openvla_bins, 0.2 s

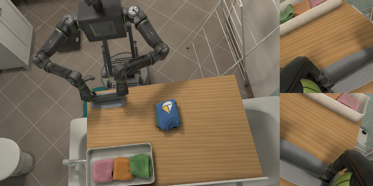R -298 24 1458, 31 10 95, 13 98 -14, 5, tips 15 32 125, 22 50 126, 7 53 127, -13 47 122, -27 49 109. L -141 -2 1450, -15 15 98, -12 -98 13, 1, tips 15 -33 125, 22 -50 126, 3 -49 126, -13 -47 121, -28 -49 109. Base. Camera 2248, -11 -37 -92

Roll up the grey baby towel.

129 137 128 143 126 126 1 128 128 128 128 128 128 128 128 128 128 128 128 128 128 128 129 137 128 142 126 127 0 128 128 128 128 128 128 128 128 128 128 128 128 128 128 128 128 128 128
